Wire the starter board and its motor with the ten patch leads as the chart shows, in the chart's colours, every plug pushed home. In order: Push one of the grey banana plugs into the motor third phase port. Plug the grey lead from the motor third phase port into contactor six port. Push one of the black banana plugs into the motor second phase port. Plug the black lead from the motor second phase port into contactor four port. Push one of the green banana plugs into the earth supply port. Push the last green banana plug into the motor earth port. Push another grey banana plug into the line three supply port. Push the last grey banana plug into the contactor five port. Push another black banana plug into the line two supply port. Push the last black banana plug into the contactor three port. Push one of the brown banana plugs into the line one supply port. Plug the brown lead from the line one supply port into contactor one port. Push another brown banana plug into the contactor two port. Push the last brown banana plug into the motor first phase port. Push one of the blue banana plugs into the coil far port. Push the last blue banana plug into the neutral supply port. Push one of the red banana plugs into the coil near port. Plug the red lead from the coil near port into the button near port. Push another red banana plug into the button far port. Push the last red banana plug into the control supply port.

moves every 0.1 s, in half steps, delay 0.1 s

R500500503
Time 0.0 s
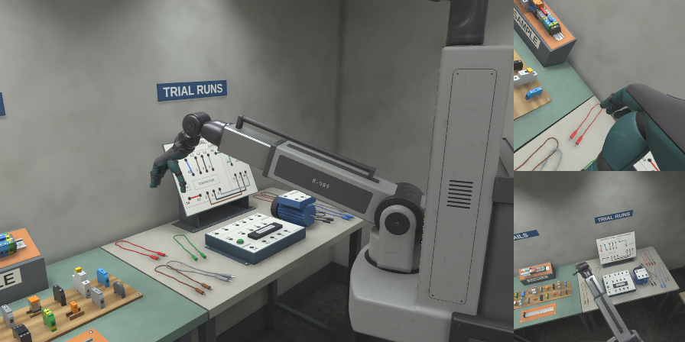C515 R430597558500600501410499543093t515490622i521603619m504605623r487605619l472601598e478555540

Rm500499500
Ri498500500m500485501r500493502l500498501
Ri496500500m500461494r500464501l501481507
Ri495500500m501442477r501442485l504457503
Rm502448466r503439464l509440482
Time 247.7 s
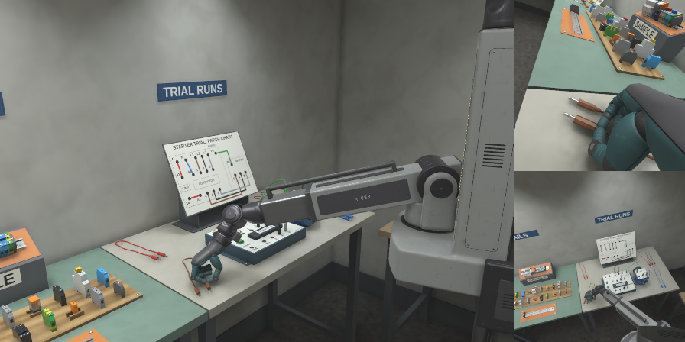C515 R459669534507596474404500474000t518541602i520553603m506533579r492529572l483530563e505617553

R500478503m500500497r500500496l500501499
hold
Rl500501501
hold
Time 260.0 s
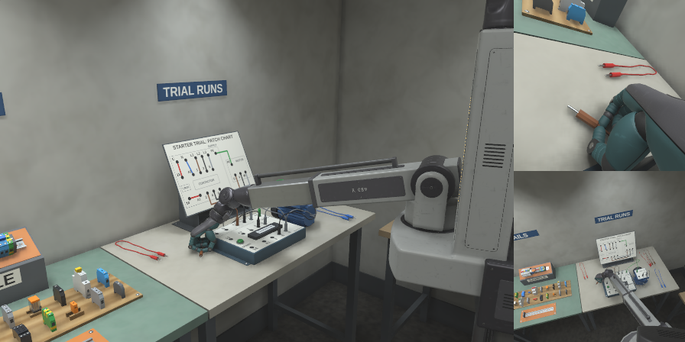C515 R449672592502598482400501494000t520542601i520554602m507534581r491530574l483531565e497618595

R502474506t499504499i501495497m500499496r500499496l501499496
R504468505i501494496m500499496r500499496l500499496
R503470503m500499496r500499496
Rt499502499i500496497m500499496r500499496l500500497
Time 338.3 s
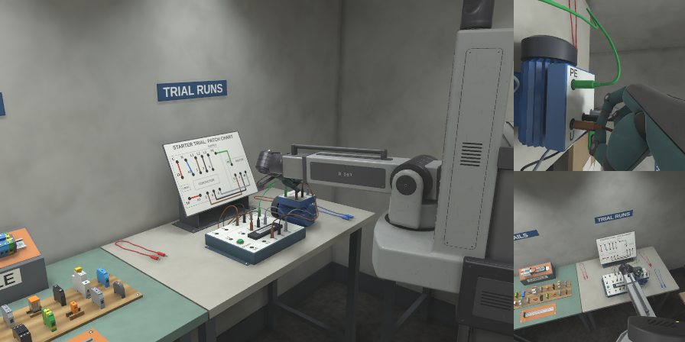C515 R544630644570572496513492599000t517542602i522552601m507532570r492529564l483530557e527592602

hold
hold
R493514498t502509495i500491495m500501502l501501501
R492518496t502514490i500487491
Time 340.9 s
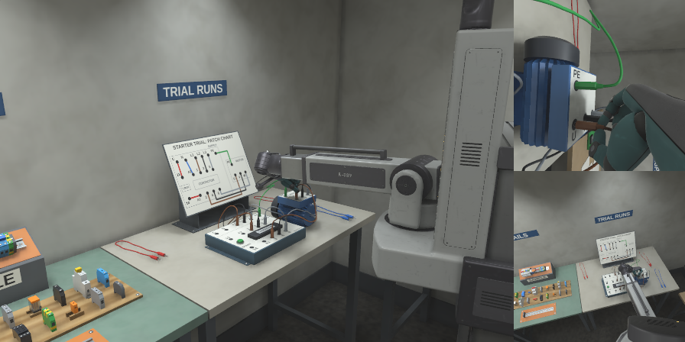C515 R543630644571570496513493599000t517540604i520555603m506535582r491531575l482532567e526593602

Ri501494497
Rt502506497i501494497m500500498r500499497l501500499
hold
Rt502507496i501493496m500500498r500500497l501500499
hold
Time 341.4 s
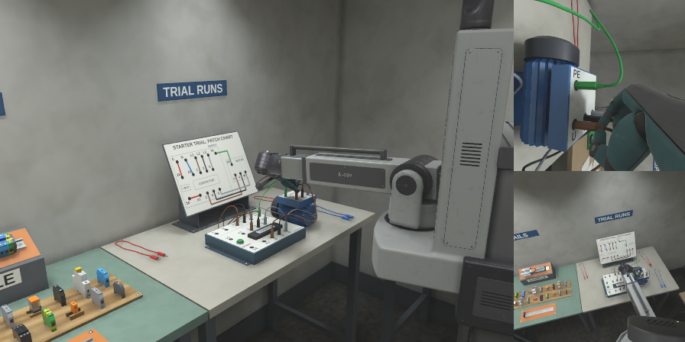C515 R543630644571570496513493599000t516541603i520554603m506534579r491530572l482531565e526593602

Rt502508495i501492495m500499498r500500496l501500498
Rt503509495i502492495
R497508500
R496512498t502509495i499491494m500500499r500500497l501500499
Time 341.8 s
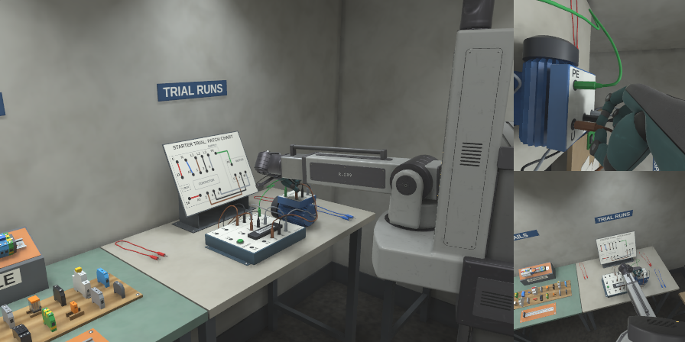C515 R544630644571570496513493599000t517542602i522553602m506533577r492530570l483531562e526593602

R497516500t503509495m500500498
R496518501t503509495i502491494r500500497l501500499
R496522501t504510495r500500497
R497526500
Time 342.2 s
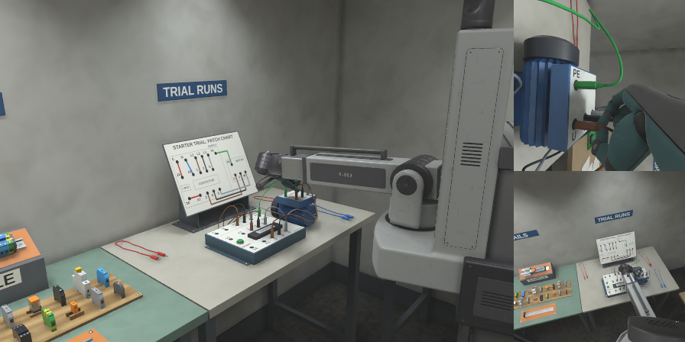C515 R544630644571571496513492599000t515543601i520553601m506533575r492530568l483531561e526593602

R497526500t504510495i502490494m500499499r500500497l501500499
hold
Rt505511494i503488493m500499498r500500497l501500499
hold
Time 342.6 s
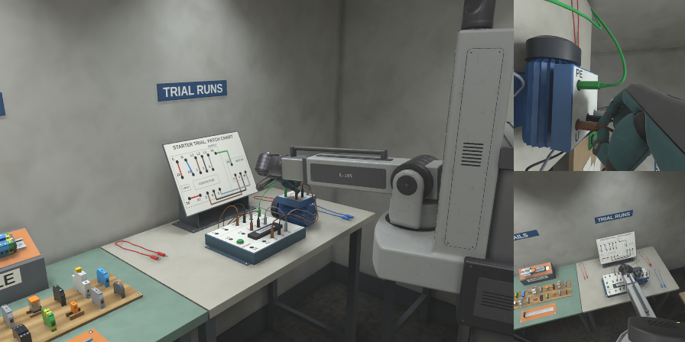C515 R544631644570571496513492599000t514544601i520553601m506533574r492529566l483531559e526594602

Rt505512493i503487492m500500497r499500497l501500499
R496514501t505510494i503489493m500500499r499500499l500500501
R497504500t504501498i501497498m500501503r499500503l500501504
R498498501497498497500t503491503i499508503m500502510r500499507l501500508
R498498501t502487502i498513504m500503513r499501510l500500509
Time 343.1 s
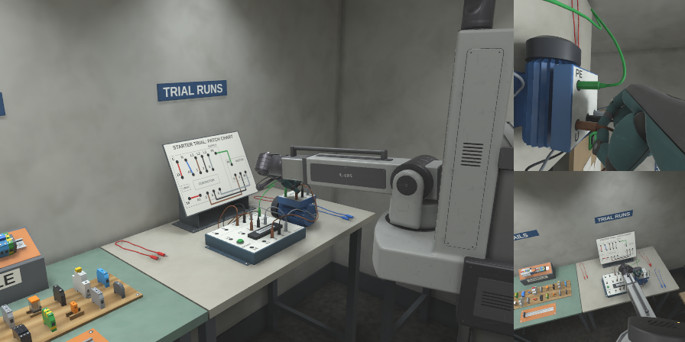C515 R544631644570571496513493599000t515544601i520553601m507533573r492529566l482531559e526594602

R497498500t502486503i497515504m500503511r500502506l500501509
Rt501489503i498508502m499503509r499502505
Rt500495501m499503506r500501503
R498498501t500499500m499502505l500501502
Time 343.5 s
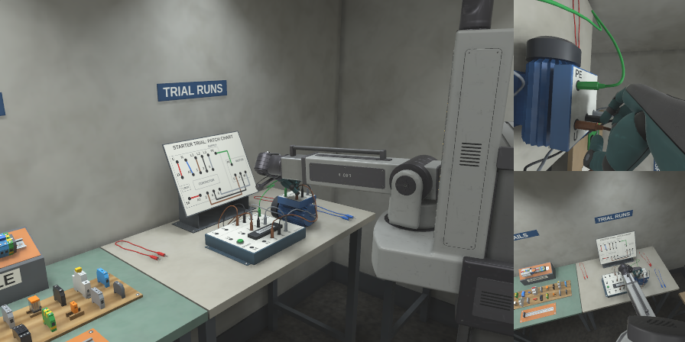C515 R543631644571570496512493599007t517529604i518567605m507536586r492531576l482531569e526593602

R496494501t500501499i500499500m500502503
R493486503
R488478504
R484470503m500499498
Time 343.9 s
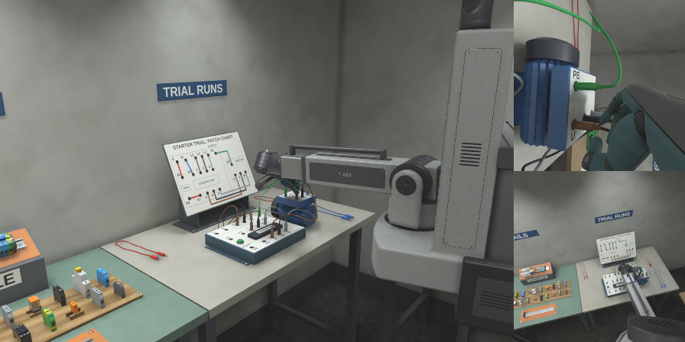C515 R543629644571570496512493599009t517528604i518567605m506538590r491531578l482532570e525592602

R488462507498502501500t500503500i500497500
R504454520496504501500t500501499i500498499m500499497
R529458536483502498500t500506498i501493497m500498496r500500497l501500499
R553472547463498496500t500501500i500498499m500500499r499500500l501500500
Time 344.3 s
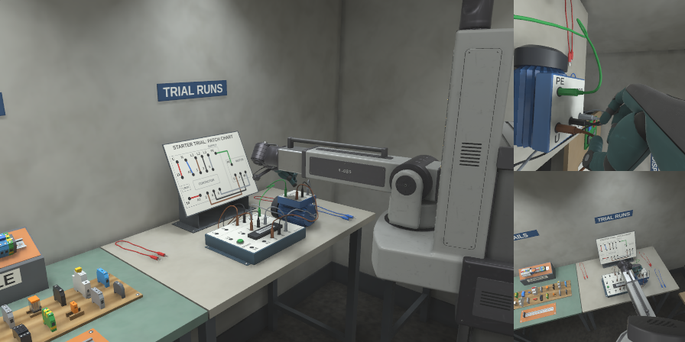C515 R541621646570571494514495599006t518530604i518565605m506537588r491531578l482532570e524585605

R566486552448490496500t500501500i500498500r499500500
R567494551439484498500t501507497i501493497m500499498r500499498l501500499
R566498547439478501500t500500501i500500501m500500501r501500500l500500501
R565500545441474504500t500500501
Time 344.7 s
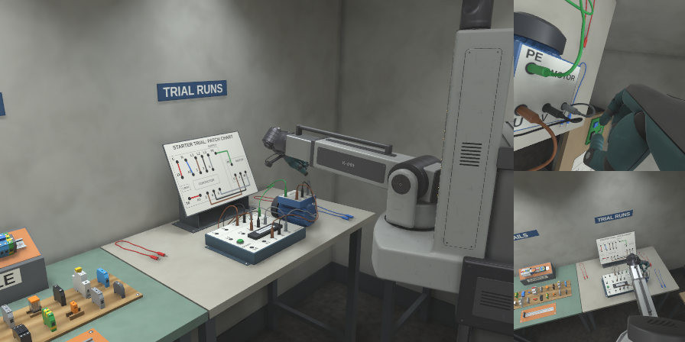C515 R554616656573563475508529595000t518533603i519561604m506536586r491531578l482532570e534576623

R562500542444472507500
R562502542445468511500
R564506541446466516500r499500500
R564510538450464517500
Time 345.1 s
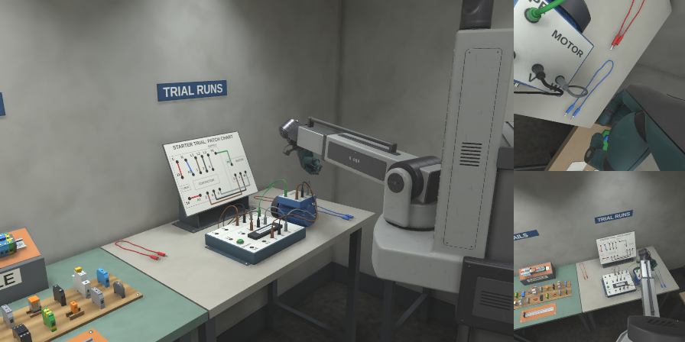C515 R569616664577553465487567573001t518533604i518562605m506536587r492531578l482532570e548572642

R559512535464458522500
R554516528486450527500l501501500
R552522523504446530500
R552532520508444529500
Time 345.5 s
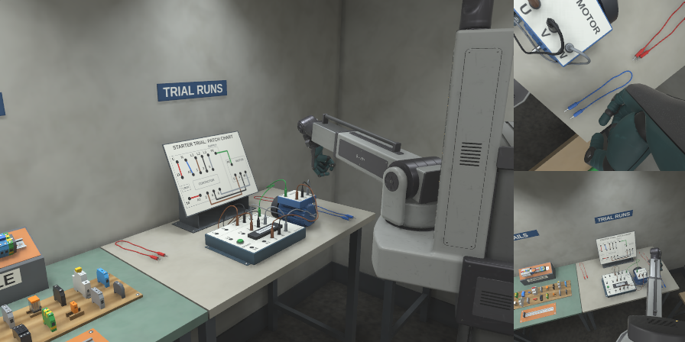C515 R582619672578557475457578545001t518533604i518562605m506536587r491531578l481532570e565571652

R550542521504442527500
R549556522495440525500
R544564519484442521500
R533568515474446519500
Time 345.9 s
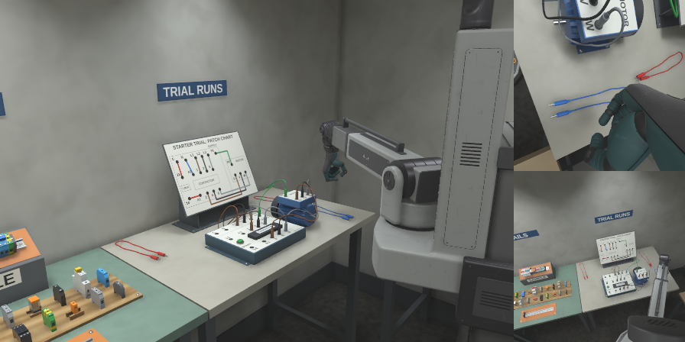C515 R593629678568573507427566520001t518533604i518562605m506536587r491531578l482532570e585576648

R523566510467448519500
R516560507462452520500
R513554507459456523500
R509552505456458525500
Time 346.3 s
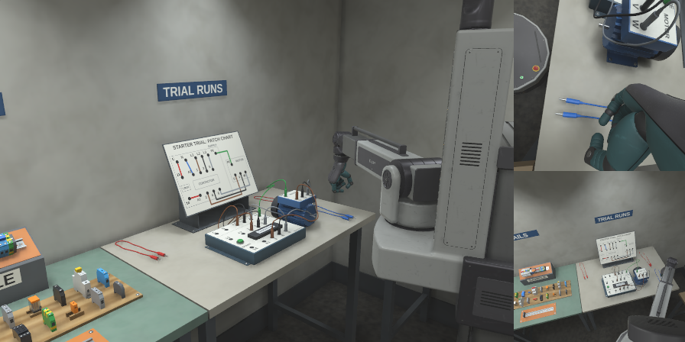C515 R599643681552585512419553475001t518533604i518562605m506536587r491531578l482532570e597587660

R507554505456462525500
R504560505458468524500
R503562503465478520500
R501560502480490511500
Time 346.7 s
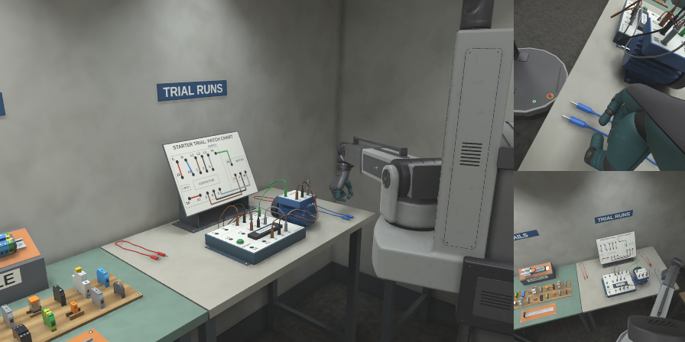C515 R600656681534594496424524439001t518533604i518562605m506536587r491531578l482532570e603601678

R500546500491496502500
R499522498
hold
hold
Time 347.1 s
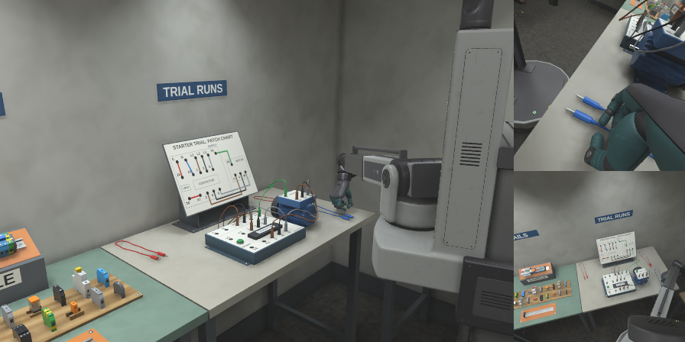C515 R601665681530595488427515433001t518533604i518562605m506536587r491531578l482532570e605612683

hold
hold
hold
R497498500
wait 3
R491504486498500501500
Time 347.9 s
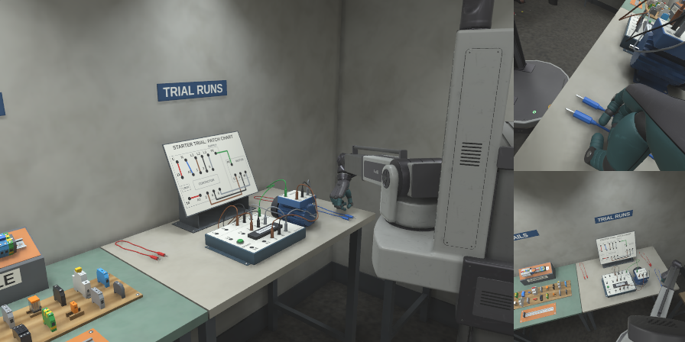C515 R600665681530595488427515434001t518533604i518562605m506536587r491531578l482532570e605611683

R488508476500498503500
R488514476
R492518483
R494520492
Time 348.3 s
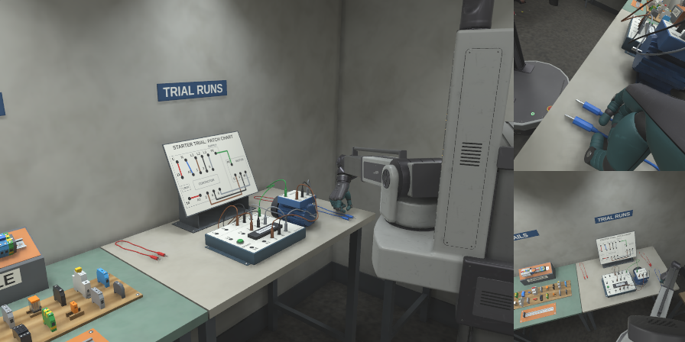C515 R599667677529595489427514433001t518533604i518562605m506536587r491531578l482532570e604613680

R499520498
R501520502
R500516503
R498510501500498500500
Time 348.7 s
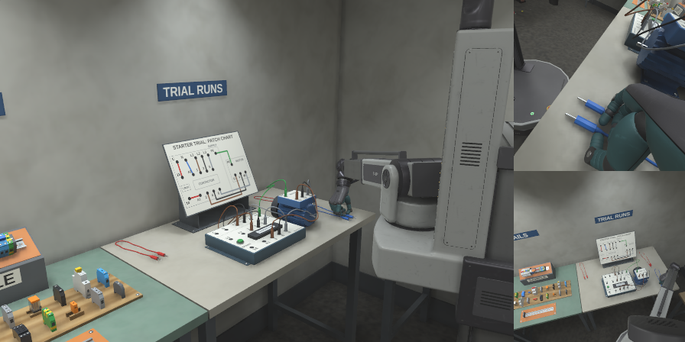C515 R599671676529595488427514433001t518533604i519562604m506536587r491531578l482532570e603616679

Ri499502502
Rt500503500i500499501
Rt500505500i500497501
hold
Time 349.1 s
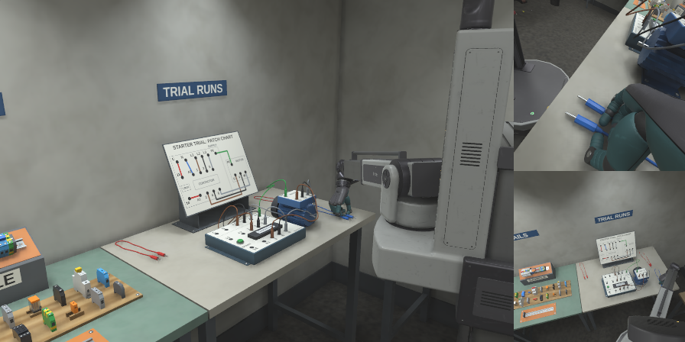C515 R598672676528595488428513432000t518534604i519560602m506536587r491531578l482532570e603617679

R501506502t500504500i500497501
Ri500497501
Ri500497500
Rt499502501i500496500
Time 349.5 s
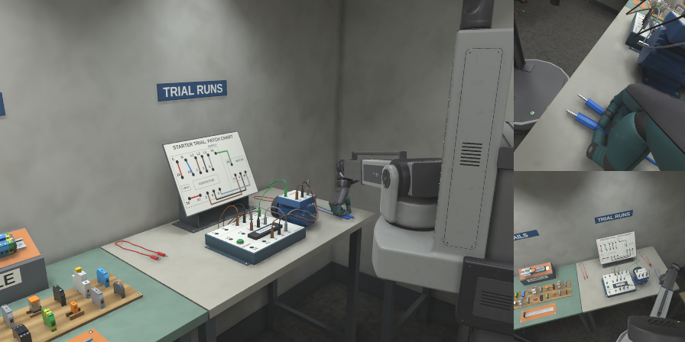C515 R599672677528595489428513432000t518539603i519555602m506536587r491531578l482532570e603617679

Rt500503501
Ri501496499
Rt500503501i501496498
Ri500499500
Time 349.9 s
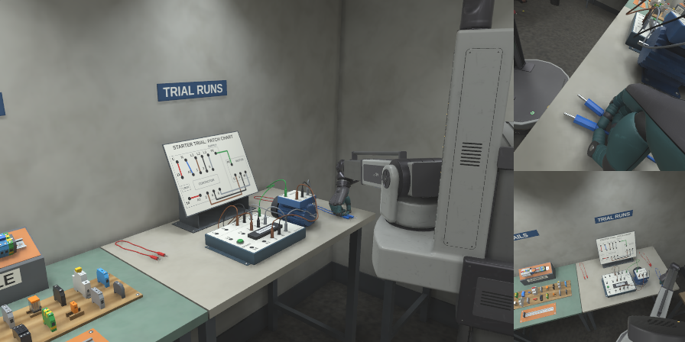C515 R599672677528595489428514432000t518540603i520553603m506536587r491531578l482532570e603617679

Rt499502501
Rt499501500i500497498m500500499r500500499
Rt500503498i501495496m500499496r500499496l501499497
Rt500505497i501493495m500498496l502499496
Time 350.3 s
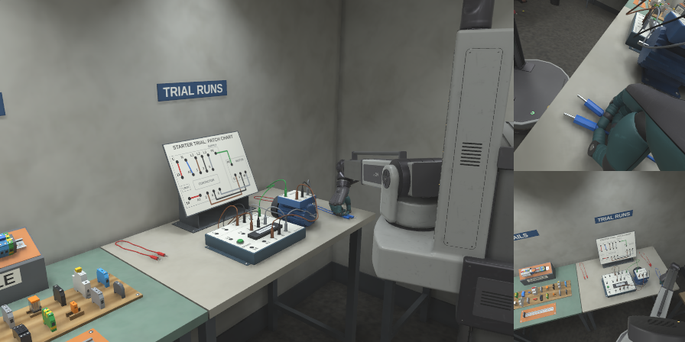C515 R599672677528595489428514432000t518540603i520553603m506536587r491531578l482532570e603617679

Rm500498496r500499496
R497500500m500498496r500499496l502500496
R497494500t500506499i498496498m500498496r500499496l501499496
R497486500m500499496r500499496l501499496
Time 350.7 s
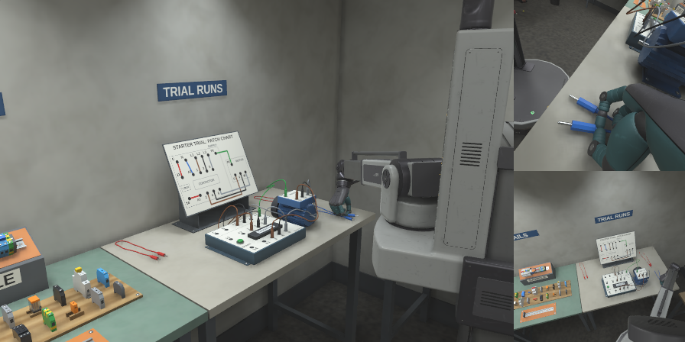C515 R599672677529595489428514432000t518540602i523550601m506534582r491530574l483531565e603617679

R499476498t500504499i497498498m501499496r500499496l501499496
R499472498t499502500i497498499m501499496r500499496
R497472500m500500497r500499496l500501499
R497480500i500496497r500500497l500501501
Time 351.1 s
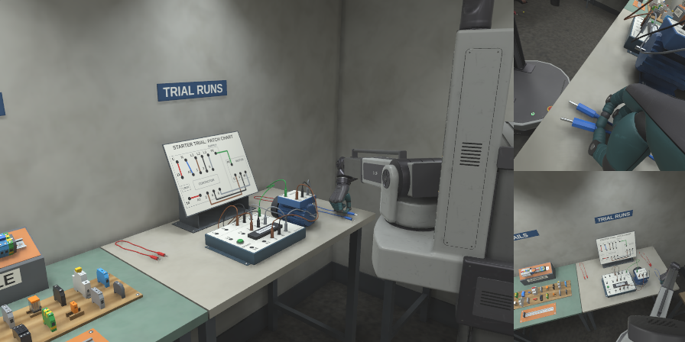C515 R599669677529595489428514432000t518541603i521552603m507533577r491529571l484530561e603613679

R497490500m500501500r500501498
Rl500500502
Rm500501501
Rr500500499
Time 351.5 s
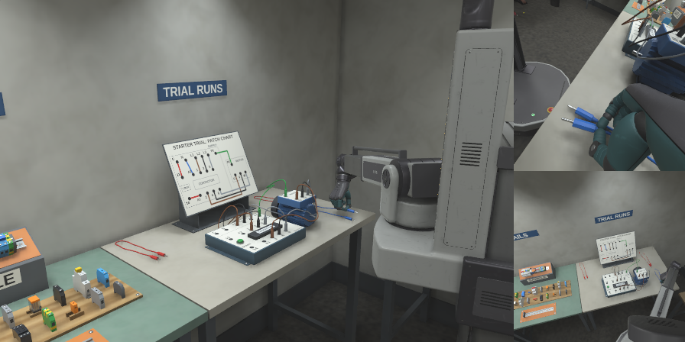C515 R599665676529595489428514432000t517540603i520552603m507533575r492529569l483531560e603611679

R497500503l501500502
R495500504m500500501
R492500506
R489498509503500500500
R489490512506498501500
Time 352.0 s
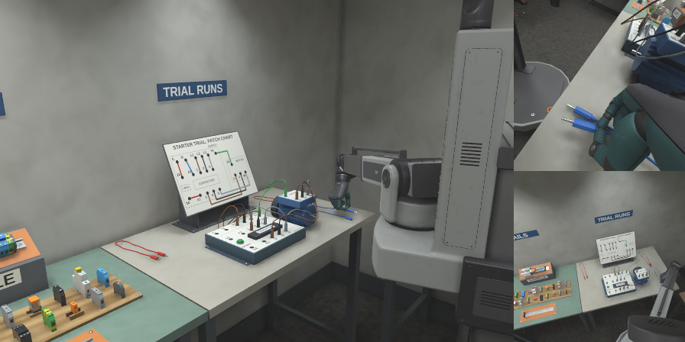C515 R598665677529595489428514432000t517540603i520552603m507533576r492529569l483531561e603611680

R487474513507498499500
R486452514510498500500
R483430514514498501500
R481406515520498502500
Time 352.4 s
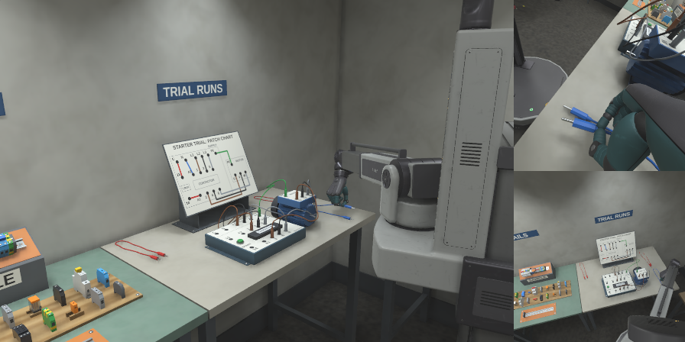C515 R596660680529596494428517432000t517540603i520552603m507533576r492529569l483531561e601605680

R481386518524498501500t501503499
R482374519525498503500
R481370521525498503500t501504498i501495496m500500499r500500498l501500500
R479370522527498501500m500500497r500500497l501500499
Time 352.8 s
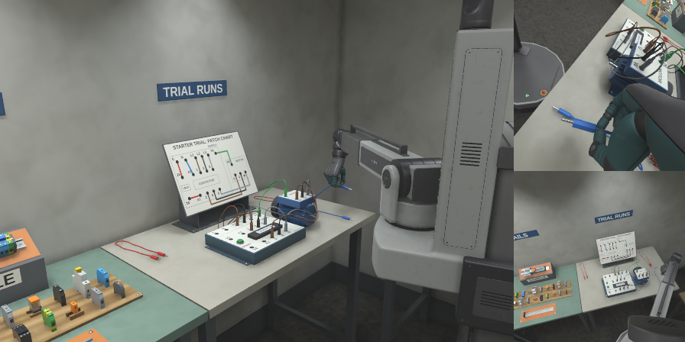C515 R592636685527596510429527435000t517540603i520552603m507533576r492529569l483531561e598582675

R478368523527498501500t501505498i501494496m500499496r500500496l501500498
R476368524525498503500t501506497i501494495m500499496r500500496l501500498
R475368523524496504500i502493495m500499497r500500496l500500498
R476366522524496504500t501506497r500500496
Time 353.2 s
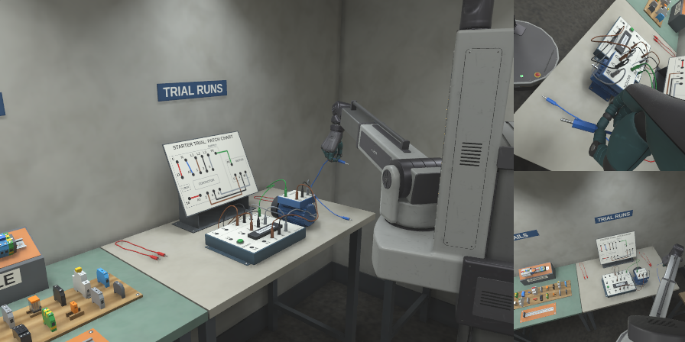C515 R589611689525593527429537439000t517541603i520552603m507533573r492529567l483530559e595556671

R478366520523498502500m500500498
R478366520523498502500l501501500
R478368520523496502500
R474366519521496504500
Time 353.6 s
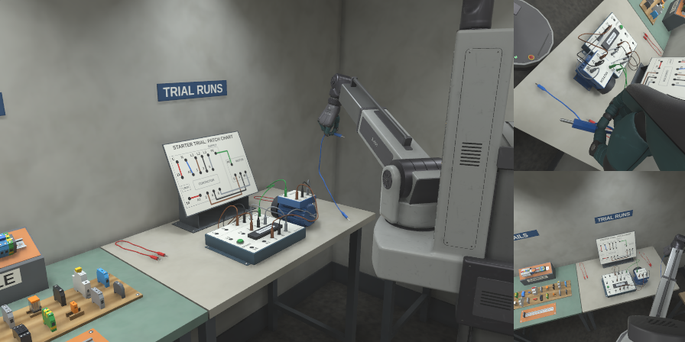C515 R584578695521587545430546446000t517541603i520552603m507532570r492529564l483531557e593531667

R473366517520496502500l501500500
R469368515520496502500
R463368509520496502500
R457368504518494503500
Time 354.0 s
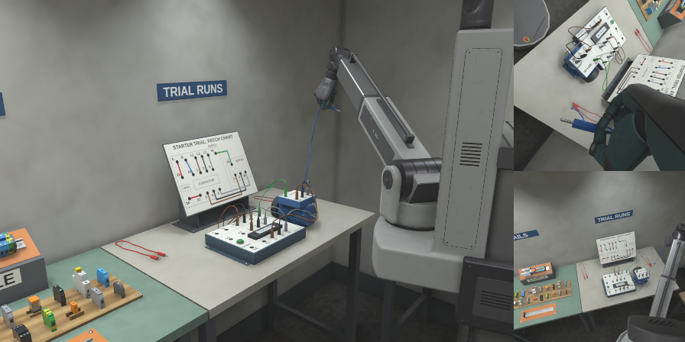C515 R578549699518580558430552451000t517541603i520552603m507532570r492529564l483531556e589507665

R452370498518492503500
R444374491517490505500
R437380482517490505500
R430392474515488503500
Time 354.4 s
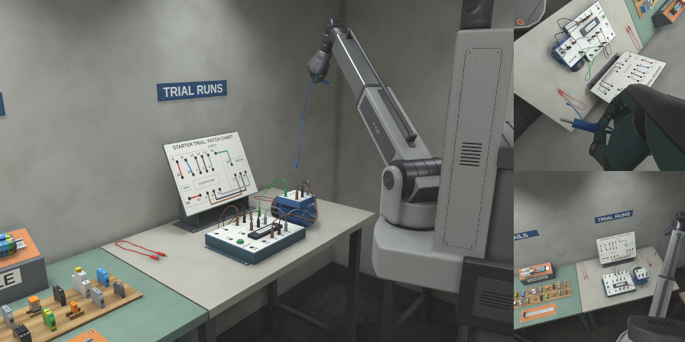C515 R568521698512572568431556454000t517541603i520552603m507532570r492529564l483531556e582484660

R424406466513486503500
R418424459511484504500
R414444451508484504500
R411462444505482503500
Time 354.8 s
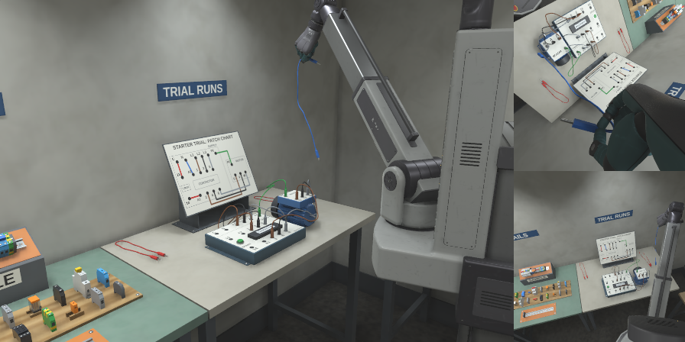C515 R553500691504565576434559453000t517541603i520552603m507532570r492529564l483531556e571467651

R406478437504480502500
R402490430504480502500
R400498421501478502500
R399504417501476502500
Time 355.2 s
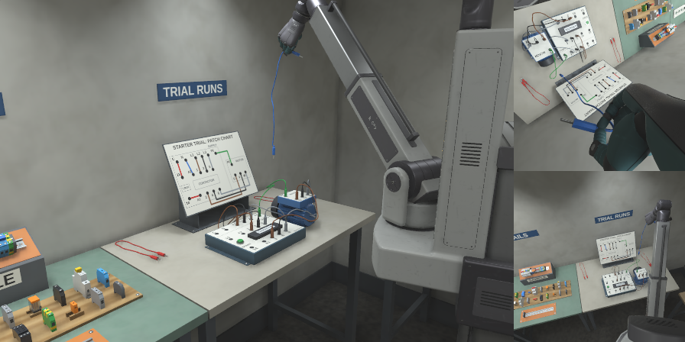C515 R533494677492562578441560446000t517541603i520552603m507532570r492529564l483531556e557463639

R397508414501476502500
R397512411498476501500
R400516408497476500500
R402518407497476500500
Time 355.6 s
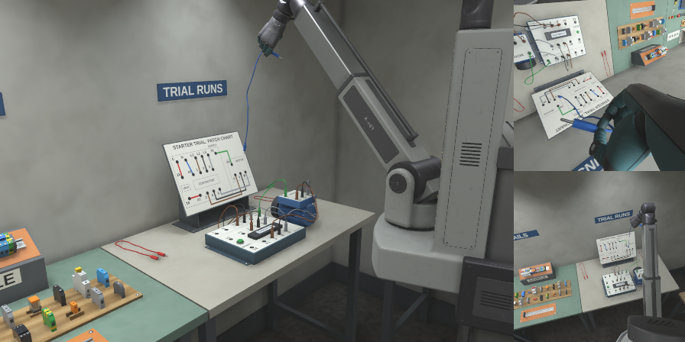C515 R510496658479561576450560437000t517541603i520552603m507532570r492529564l483531556e542465625

R402522407497474500500
R403524409496474498500
R406526409496476498500
R406528406496476498500
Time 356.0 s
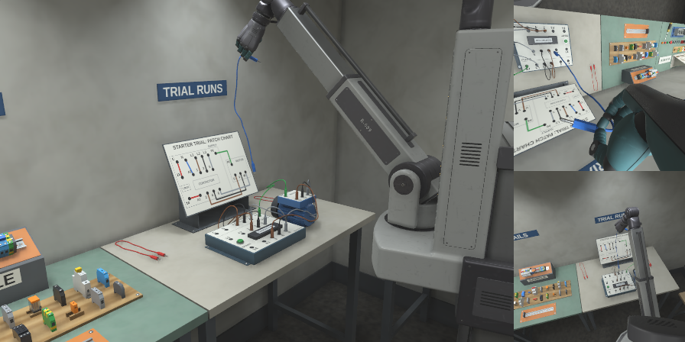C515 R489500638466563570463560429000t517541603i520552603m507532570r492529564l483531556e526468611

R408528405495476497500
R411530405495476497500
R412532407496476495500
R415532407495478494500
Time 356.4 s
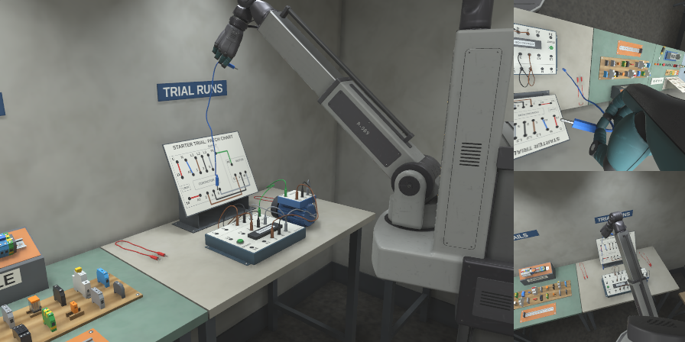C515 R472505619458565563476559423000t517541603i520552603m507532570r492529564l483531556e509473597

R416536406495478494500
R420540408495478494500
R426546411494480492500
R431552414495482491500
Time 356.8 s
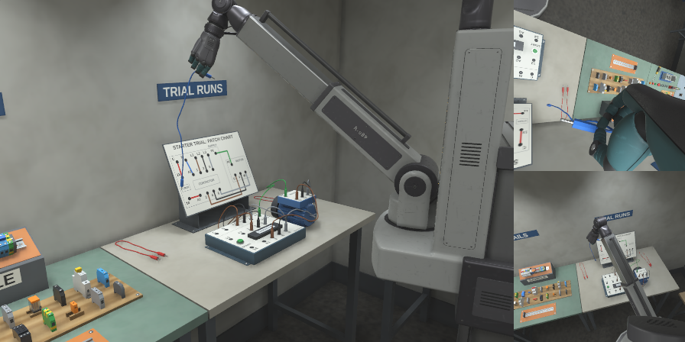C515 R451514595451569553494558419000t517541603i520552603m507532570r492529564l483531556e492478583

R439560421495484491500
R445570426494484489500
R452580434493486488500
R458592441494488487500
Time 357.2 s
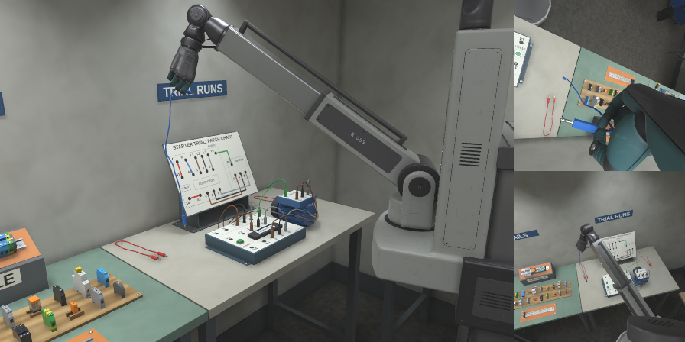C515 R438527577450574545508555417000t517541603i520552603m507532570r492529564l483531556e476488571

R464604449496490485500
R469606455495492484500
R474598462496492485500
R482580468496494488500
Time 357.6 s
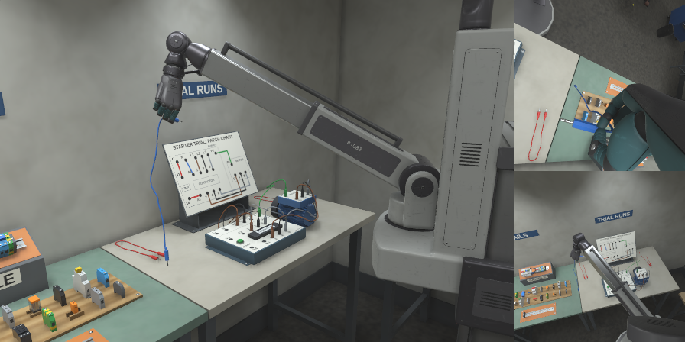C515 R429549565456581539520551416000t517541603i520552603m507532570r492529564l483531556e464505562

R487562474497496490500
R492540481498496494500
R496516488t501505498i501494496
R499502496t501503499i501496497
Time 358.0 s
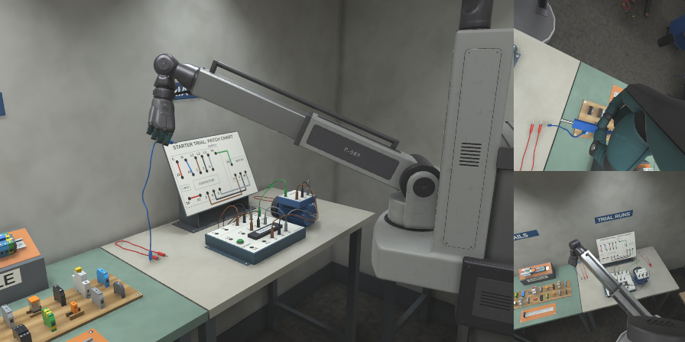C515 R426563558461585536527548417000t517541603i520552603m507532570r492529564l483531556e457517558

R502498499t501502499m500500503r499500500l501500503
Ri499497497m500501504r499500502l501500504
Rm500501505r499500503l501500505
hold
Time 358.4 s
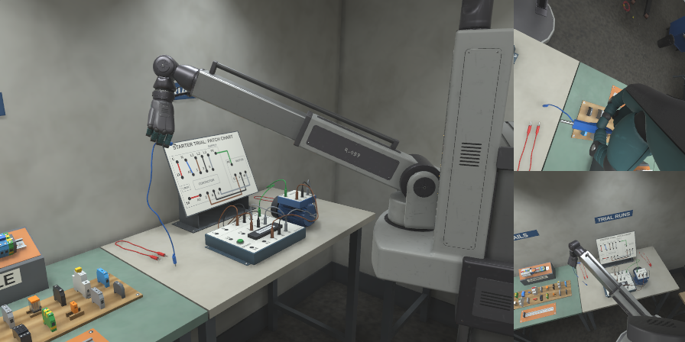C515 R426564557461585536527548417000t516541603i520552603m507532572r492529565l483531558e457518557

Rr500500501
Rm500500502
hold
hold
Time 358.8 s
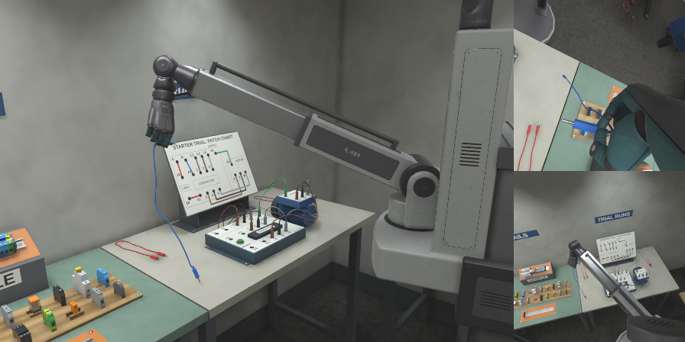C515 R426564557461585536527548417000t516541603i520552603m507533575r492529568l483531561e457518557

R502500506l501501502
R503500507
hold
hold
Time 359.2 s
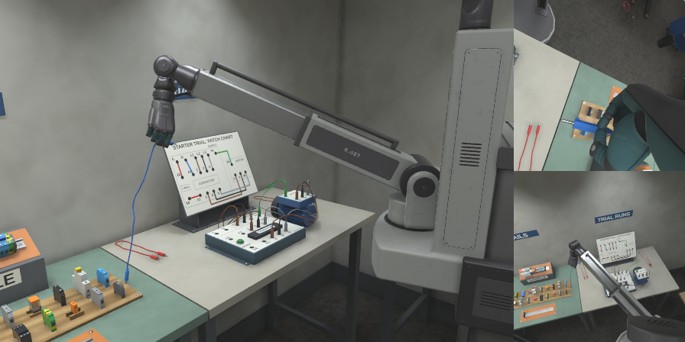C515 R426564557461585536527548417000t516541603i520552603m507533576r492529569l483531561e458518557

hold
hold
hold
hold
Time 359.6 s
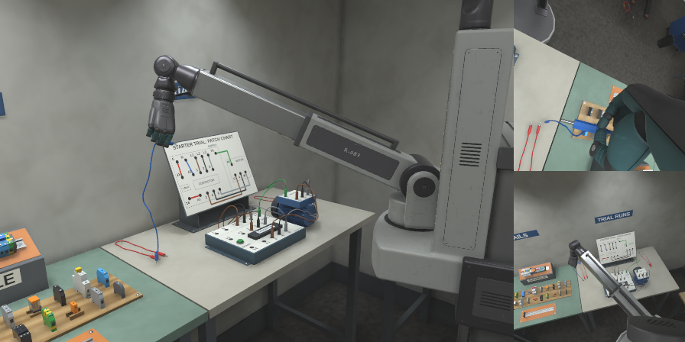C515 R426564557461585536527548417000t516541603i520552603m507533576r492529569l483531562e458518557

hold
hold
hold
hold
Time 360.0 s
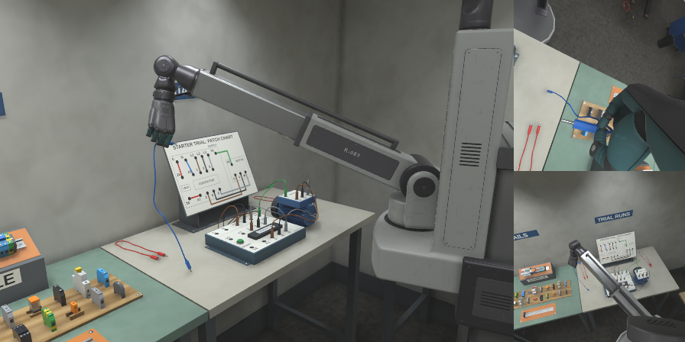C515 R426564557461585536527548417000t516541603i520552603m507533576r492529569l483531562e458518557

hold
hold
hold
hold
